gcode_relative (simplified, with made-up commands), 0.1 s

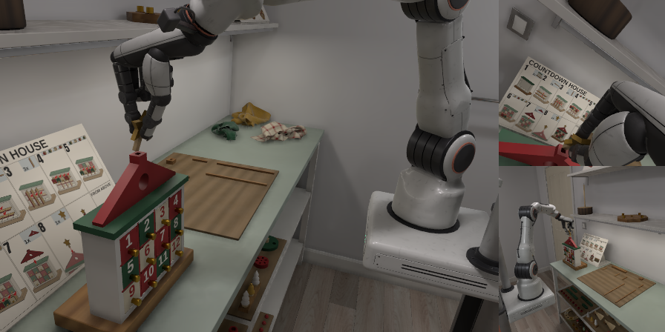R 610 394 1225, 15 -3 -99, 97 -18 15, 0, tips 21 49 177, 24 73 178, 9 64 89, -14 61 79, -31 59 72. Base. Camera 232 948 1427, 27 -88 -38, -94 -32 7

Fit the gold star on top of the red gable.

G91 G1 X-0.2 Y0.5 Z-1.0 A-0.2 B-1.1 C1.0 S0.0
